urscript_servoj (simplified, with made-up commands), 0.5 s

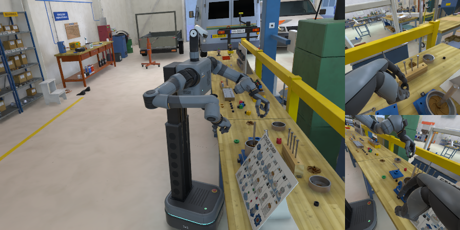R joints -39 75 35 119 123 -78 -36, 332 -381 283, -32 27 -91, 64 77 0, 24, tips 17 26 124, 25 67 125, 6 67 125, -13 40 66. L joints 51 36 -65 120 25 -81 108, 522 -71 284, 2 -43 -90, -98 -20 7, 7, tips 16 -30 124, 25 -62 125, 6 -45 64, -13 -42 57. Torso joints 800. Base. Camera 701 -1641 933, -43 82 -38, 90 43 -7
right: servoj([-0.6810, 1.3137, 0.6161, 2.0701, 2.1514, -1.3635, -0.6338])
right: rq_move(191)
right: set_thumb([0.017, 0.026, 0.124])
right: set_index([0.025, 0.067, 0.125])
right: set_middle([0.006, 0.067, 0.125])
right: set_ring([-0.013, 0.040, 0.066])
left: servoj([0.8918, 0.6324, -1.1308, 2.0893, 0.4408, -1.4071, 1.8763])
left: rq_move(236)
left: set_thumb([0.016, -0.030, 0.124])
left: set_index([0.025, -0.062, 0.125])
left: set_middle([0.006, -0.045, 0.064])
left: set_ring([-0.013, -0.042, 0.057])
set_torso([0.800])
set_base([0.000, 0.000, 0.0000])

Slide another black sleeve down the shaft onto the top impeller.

right: servoj([-0.6817, 1.3135, 0.6166, 2.0717, 2.1514, -1.3628, -0.6326])
right: rq_move(190)
right: set_index([0.025, 0.068, 0.125])
right: set_middle([0.006, 0.068, 0.125])
right: set_ring([-0.013, 0.040, 0.067])
left: servoj([1.0223, 0.4464, -1.1605, 1.9943, 0.5029, -1.4285, 1.8379])
left: rq_move(255)
left: set_thumb([0.018, -0.039, 0.122])
left: set_index([0.024, -0.054, 0.122])
left: set_ring([-0.013, -0.041, 0.057])
set_base([0.000, 0.000, -0.0002])
